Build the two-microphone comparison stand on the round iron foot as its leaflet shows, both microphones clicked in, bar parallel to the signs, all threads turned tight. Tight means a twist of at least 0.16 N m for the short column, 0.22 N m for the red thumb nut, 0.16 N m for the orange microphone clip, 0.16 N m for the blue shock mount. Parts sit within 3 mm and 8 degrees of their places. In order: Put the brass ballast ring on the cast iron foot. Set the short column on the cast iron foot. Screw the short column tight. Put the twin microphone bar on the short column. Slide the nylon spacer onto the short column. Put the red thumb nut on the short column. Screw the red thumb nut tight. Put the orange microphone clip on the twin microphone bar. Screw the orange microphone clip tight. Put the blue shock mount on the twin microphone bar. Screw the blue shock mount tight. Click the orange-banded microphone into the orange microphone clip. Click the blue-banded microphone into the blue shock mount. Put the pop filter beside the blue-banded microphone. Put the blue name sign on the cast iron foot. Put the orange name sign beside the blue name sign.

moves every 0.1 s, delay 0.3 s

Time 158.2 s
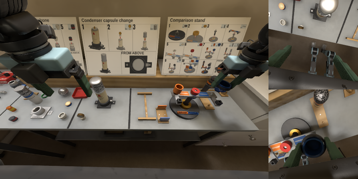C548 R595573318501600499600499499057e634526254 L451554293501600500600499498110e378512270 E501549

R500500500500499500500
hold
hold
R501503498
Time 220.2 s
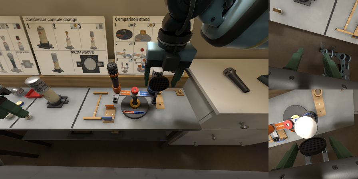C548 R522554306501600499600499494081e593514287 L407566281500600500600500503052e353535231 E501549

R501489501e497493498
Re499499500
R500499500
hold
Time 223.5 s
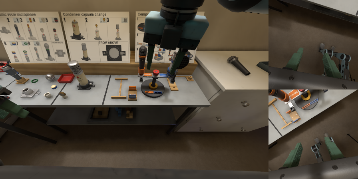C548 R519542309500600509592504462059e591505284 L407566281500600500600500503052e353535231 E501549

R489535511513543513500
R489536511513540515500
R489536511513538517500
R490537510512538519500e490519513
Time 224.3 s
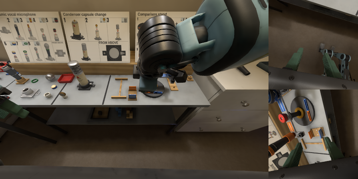C548 R509571319499586551476550417059e585510289 L407566281500600500600500503052e353535231 E501549

R489537511513534529500
R488540512514535533500
R489539511514532534500
R490534509512527532500
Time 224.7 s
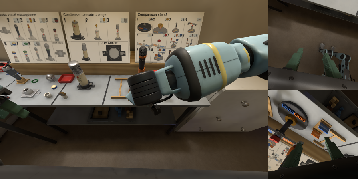C548 R504587324499573568422542454059e578526295 L407566281500600500600500503052e353535231 E501549

R493525507509519524500e490538500
R496513504506510513500
R498505502503504506500
hold
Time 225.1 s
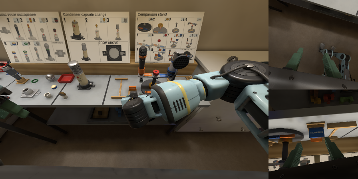C548 R500601327499561579401508492059e573544297 L407566281500600500600500503052e353535231 E501549

hold
hold
hold
R497501501
R493502502
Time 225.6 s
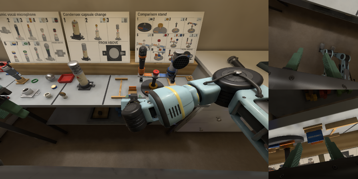C548 R499603328499557582400500499059e572549297 L407566281500600500600500503052e353535231 E501549

R494505507
R498508511
R500507510
R500504505
R500501502
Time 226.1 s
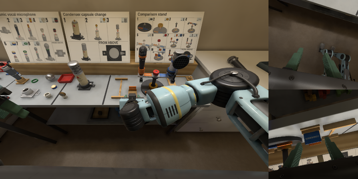C548 R497604331499557582400500499059e570551297 L407566281500600500600500503052e353535231 E501549

hold
hold
hold
R500500500500500500460
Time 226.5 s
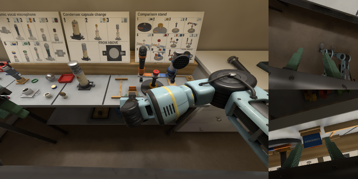C548 R497606333499557582400500498059e570551297 L407566281500600500600500503052e353535231 E501549

R500500500500500500460
R500500500500500500460
R500500500500500500460
R500500500500500500490
R500500500500500500490
R500497500500500500490
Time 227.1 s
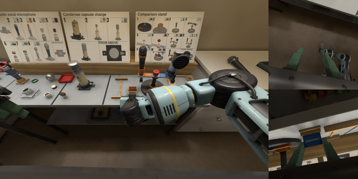C548 R497606333499557582400500499045e570551297 L407566281500600500600500503052e353535231 E501549

R500491500
R500483500
R500476499e501485501
R504479501e505483501
R513488503500501500500
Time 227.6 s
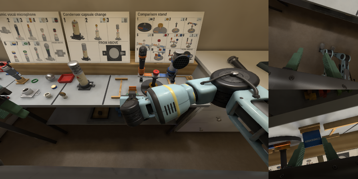C548 R497603333499557582400500499045e571550297 L407566281500600500600500503052e353535231 E501549

R527495506
R543498511500502500500
R553500513500502500500e549493487
R558500514500502500500e554493481
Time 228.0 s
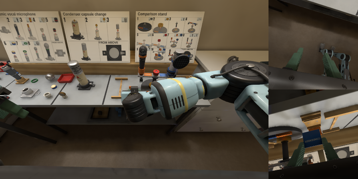C548 R503595334500557582400500499045e577544296 L407566281500600500600500503052e354535231 E501549

R554504513500502500500e549497479
R547509511500502500500e540500480
R535511508e526502485
R519507505500501500500
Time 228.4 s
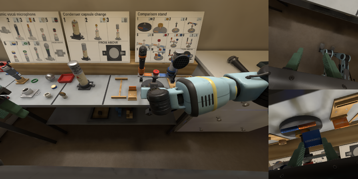C548 R527596340502557582400500502045e599542289 L407566282500600500600500503052e353535231 E501549

R507504501
R501502500
hold
hold
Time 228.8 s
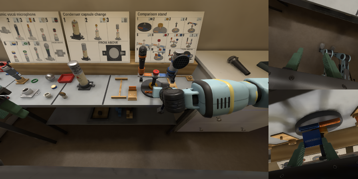C548 R537599342503558582400500504045e607543285 L407566281500600500600500503052e353535231 E501549

hold
R501502500
R502504500500501500500
R502506499
R501507499
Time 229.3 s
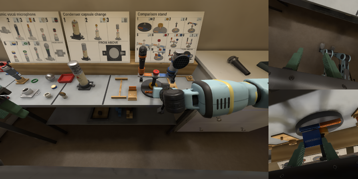C548 R537600342503558582400500504045e607543285 L407566281500600500600500503052e353535231 E501549

R500509500
R500511500
hold
hold
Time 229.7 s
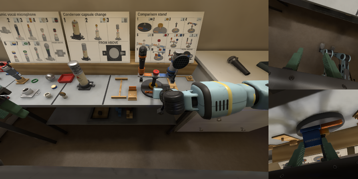C548 R538601342504556583400499505045e607545285 L407566281500600500600500503052e353535231 E501549

R501507500
R501504500
R501503501
hold
R501503501
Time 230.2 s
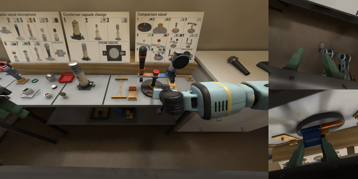C548 R538601342504556583400500505045e607545285 L407566281500600500600500503052e353535231 E501549

R500503501
hold
R499503500
hold
R499503499
R500503498
hold
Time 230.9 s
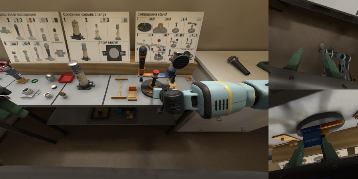C548 R538601342504557582400500505045e607544285 L407566281500600500600500503052e353535231 E501549

R501503498
R502503499
hold
R502500502
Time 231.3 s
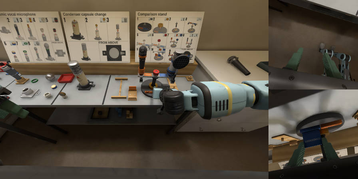C548 R538601341504557582400499505045e607545284 L407566281500600500600500503052e353535231 E501549

hold
R502500502
R501500502
R501500501e497495502
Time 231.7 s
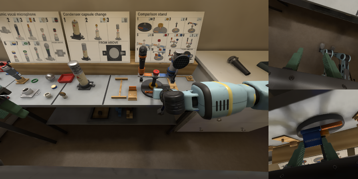C548 R538601341503558581400499504045e607545284 L407566281500600500600500503052e353535231 E501549

Re499497501
hold
hold
R501502501
R500504500
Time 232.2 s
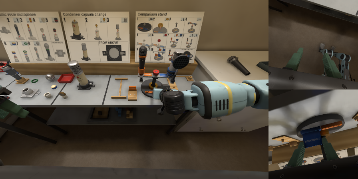C548 R538602341503558581400499504045e607544285 L407566281500600500600500503052e353535231 E501549

R500505500
R500504500
R500502500
hold
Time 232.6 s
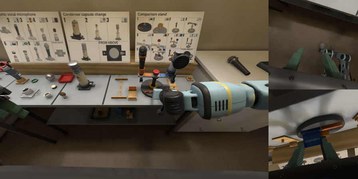C548 R538602341504558582400500505045e607545285 L407566281500600500600500503052e353535231 E501549

hold
R500502500500500500511
hold
hold
hold
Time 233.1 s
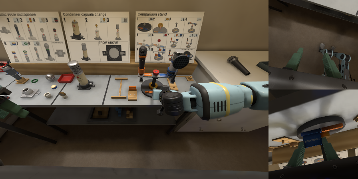C548 R538603341504557582400500505045e607545285 L407566281500600500600500503052e353535231 E501549

R500500500
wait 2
R500494500
R500487500
R500482500
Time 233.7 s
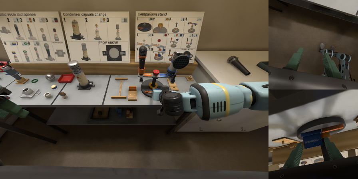C548 R538603341504557582400500505056e607545285 L407566281500600500600500503052e353535231 E501549

R498481499e501487500
R488488492e491490506
R475496487501499500503
R460499491502499500500
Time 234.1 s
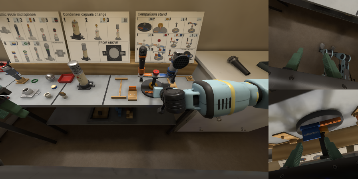C548 R537597341504557582400500505056e607541284 L407566281500600500600500503052e353535231 E501549

R449500499503499500500e454509522
R443503509504498500500e446508521
R443508516504498500500e444509517
R452515516503498500500
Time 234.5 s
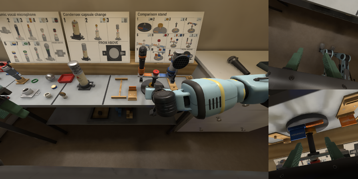C548 R521595338502555584400499503059e593543292 L407566281500600500600500503052e353535231 E501549

R462520513502499500500
R478515508502499500500
R491508503
hold
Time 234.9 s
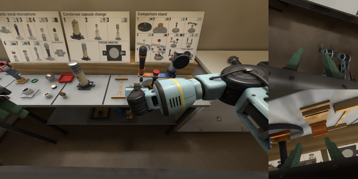C548 R502600344501551586400500501059e576547297 L407566281500600500600500503052e354535231 E501549

hold
hold
R500500500
R500501501
R499503504500499500500
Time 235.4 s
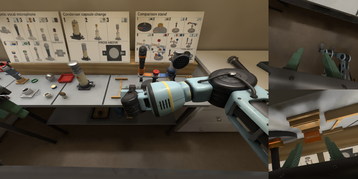C548 R497603345500550587400500500059e570551297 L407566281500600500600500503052e353535231 E501549

R498506507
R499508509500499500500
R500507511
R500503507
R500501502
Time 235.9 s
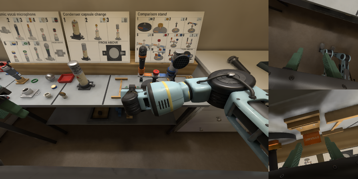C548 R497605348499550587400500499059e569552297 L407566281500600500600500503052e353535231 E501549

hold
R500500500
R500500500500500500460
R500500500500500500460
R500500500500500500460
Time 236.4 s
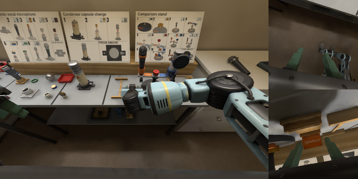C548 R497606350499550587400500499059e569552297 L407566281500600500600500503052e353535231 E501549

R499500500500500500460
R499499500500500500490
R499493500500500500490
R499486500500499500490e501489501
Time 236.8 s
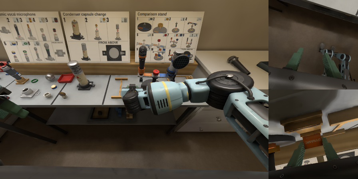C548 R497606350499550587400500499045e569552297 L407566281500600500600500503052e353535231 E501549

R499481499e503487501
R501481497e504488501
R508488487500501500500e508492500
R517495475500502500500e515497498
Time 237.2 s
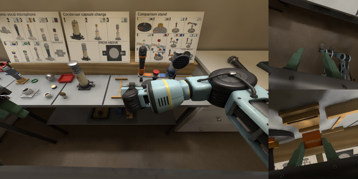C548 R497601350499550587400500498045e570549297 L407566281500600500600500503052e353535231 E501549

R531499470500503499500e525498496
R542501473500504499500e533497494
R546501491500504499500e536495492
R541501511500503499500
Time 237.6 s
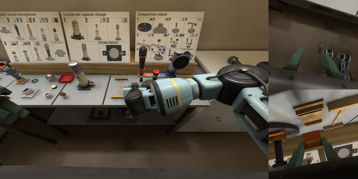C548 R504598341501550587400500501045e577547296 L407566281500600500600500503052e353535231 E501549

R528505516500502499500
R515507512
R505505506
hold
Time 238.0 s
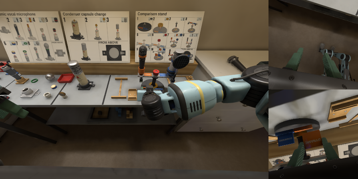C548 R521599341505550586400501505045e590545293 L407566281500600500600500503052e353535231 E501549

hold
R503501499500501500500
R505503499
R504505500
R501507500
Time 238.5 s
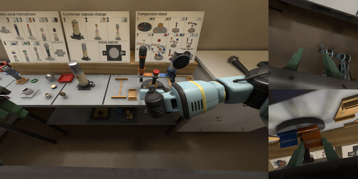C548 R522600343505550587400502505045e591546292 L407566281500600500600500503052e353535231 E501549

R500507500
R500505500
R500503500
hold
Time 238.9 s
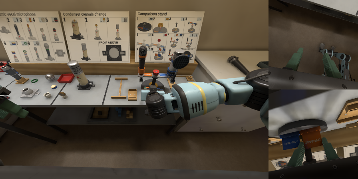C548 R524602342506550586400502506045e592547292 L407566281500600500600500503052e353535231 E501549

hold
R500501500499500500510
R500501500499500500504
R500501500
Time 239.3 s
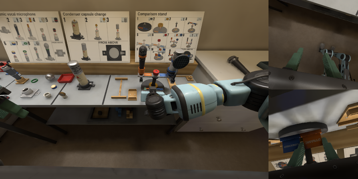C548 R524603342506550587400502506045e592548292 L407566281500600500600500503052e353535231 E501549

hold
hold
hold
hold
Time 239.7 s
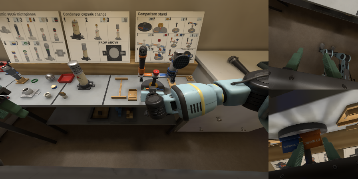C548 R523603342506550586400502506048e592548292 L407566281500600500600500503052e353535231 E501549

hold
R501494500
R501488500e501490500
R500485500
R499487498
R499493492
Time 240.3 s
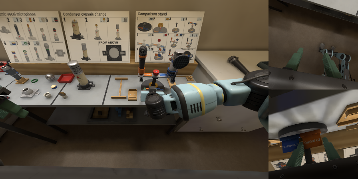C548 R524602342506550586400502506049e592547292 L407566281500600500600500503052e353535231 E501549

R499497484500500500540
R499497476500500500540
R499492473500500500540e497496501
R500482472500500500536e497486501
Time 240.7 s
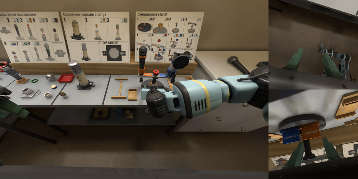C548 R523598341506550586400502506049e592544292 L407566281500600500600500503052e353535231 E501549

R501474475e496475501
R501477484e498475501
R500486493
R500493498
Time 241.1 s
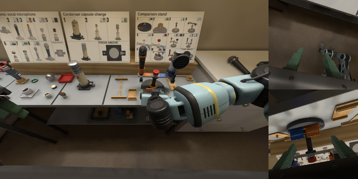C548 R523592328506550586400501506104e592539292 L407566281500600500600500503052e353535231 E501549

R500497500
hold
hold
hold
